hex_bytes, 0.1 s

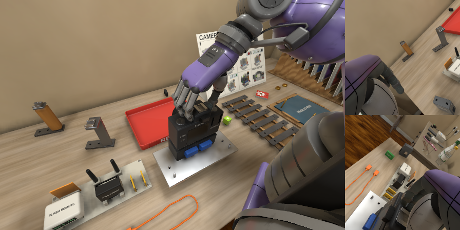R 62 221 252, -1 100 5, -88 2 -48, 41, tips 15 17 124, 21 74 125, 4 74 125, -13 74 121. L -398 105 -116, 0 100 0, 18 0 -98, 29, tips 15 -16 124, 15 -77 125, 7 -44 74, -10 -40 66. Base. Head -50 43. Camera 434, 0 68 73, 100 0 0

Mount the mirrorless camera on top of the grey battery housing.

803802824800800800BA6800800800800800800800800800800800800800800800800800800B10800800800800800800800800800800800800800800800800800
